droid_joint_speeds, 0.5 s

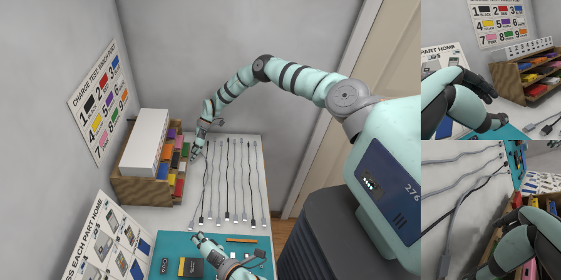R joints 50 78 -103 62 4 47 5, 426 -537 40, 43 -15 -89, 28 96 -2, 57, tips 13 -8 104, 13 87 105, 5 37 62. L joints 44 28 -66 92 12 -14 80, 450 -99 142, 2 -72 -69, -78 42 -47, 26, tips 13 -20 104, 18 -58 105, 4 -58 105. Torso joints 320. Base. Camera 505 225 875, -14 -69 -71, -98 19 0

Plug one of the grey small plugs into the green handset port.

[-0.42, 0.23, 0.48, 0.47, 0.66, -0.55, -0.43, 0.53, 0.001, 0.022, 0.001, 0.000, -0.024, -0.001, 0.000, 0.000, 0.002, 0.00, 0.00, 0.00, 0.00, 0.00, 0.00, 0.00, 0.68, 0.000, 0.000, 0.000, 0.000, 0.000, 0.000, 0.000, 0.000, 0.000, 0.000, 0.000, 0.000, 0.000]
